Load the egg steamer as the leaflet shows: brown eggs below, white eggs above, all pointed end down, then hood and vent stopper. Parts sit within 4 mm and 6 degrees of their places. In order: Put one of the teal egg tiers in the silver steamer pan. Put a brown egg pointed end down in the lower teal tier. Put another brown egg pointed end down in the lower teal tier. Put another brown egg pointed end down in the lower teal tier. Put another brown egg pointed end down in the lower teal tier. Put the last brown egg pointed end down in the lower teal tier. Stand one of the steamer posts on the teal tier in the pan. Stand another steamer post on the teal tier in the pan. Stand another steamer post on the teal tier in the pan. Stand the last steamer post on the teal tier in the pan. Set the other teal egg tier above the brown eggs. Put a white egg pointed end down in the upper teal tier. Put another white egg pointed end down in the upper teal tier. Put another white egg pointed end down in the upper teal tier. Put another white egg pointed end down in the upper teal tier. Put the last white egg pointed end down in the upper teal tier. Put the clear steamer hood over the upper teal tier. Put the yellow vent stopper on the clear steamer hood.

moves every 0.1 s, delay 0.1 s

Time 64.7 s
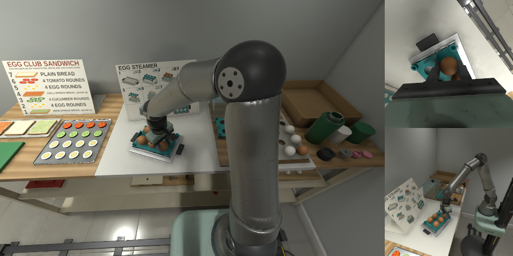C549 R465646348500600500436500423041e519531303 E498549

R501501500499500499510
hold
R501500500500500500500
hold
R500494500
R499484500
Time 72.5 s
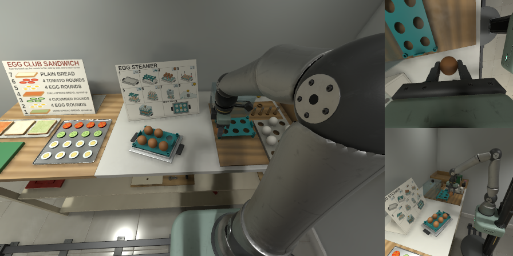C549 R521627356501600500496500400042e535522282 E498549

R446507507500491501500
R446507507500491500500
R446507508500491500500
R446508508500491501500
R447510507501492501500
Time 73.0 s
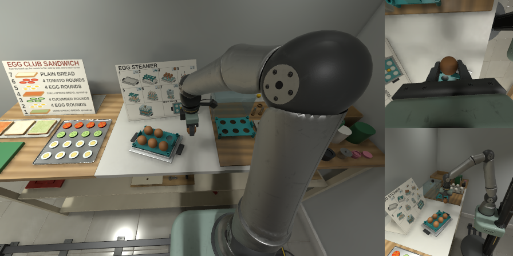C549 R491631361501600499514499401042e530526296 E498549

R449511506501494500500
R460512505500497500500
R474512504
R488507502
R497502500
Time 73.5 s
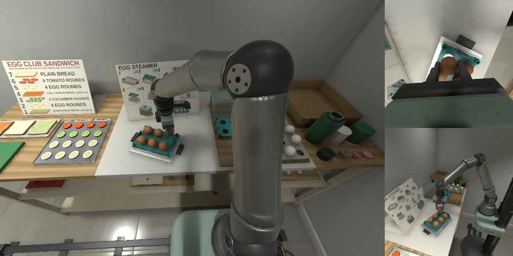C549 R469637363501600499521499402042e522532307 E498549

hold
R500500500500499500500
R500500500
hold
hold
